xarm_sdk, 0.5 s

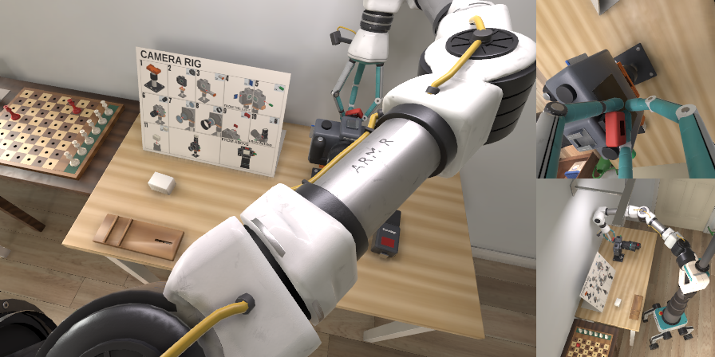R 437 -621 228, -31 15 -94, 2 -99 -16, 4, tips 0 -10 199, 5 3 199, -9 5 199. Base. Camera 10 -284 767, 50 -16 -85, -27 -96 2
arm.set_servo_cartesian([436.5, -620.9, 227.9, -170.3, 17.8, 4.1])
arm.set_gripper_position(21)
arm.move_thumb(0.0, -9.7, 198.8)
arm.move_index(5.3, 3.0, 199.0)
arm.move_middle(-8.6, 5.0, 199.4)
base.move(0.0, 0.0, 0.0)

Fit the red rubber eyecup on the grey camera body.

arm.set_servo_cartesian([439.2, -624.0, 208.3, -170.3, 17.8, 4.1])
arm.set_gripper_position(25)
arm.move_thumb(0.0, -9.5, 198.7)
arm.move_index(7.4, 4.0, 199.0)
arm.move_middle(-8.1, 4.4, 199.3)
base.move(-0.2, -0.1, 0.0)
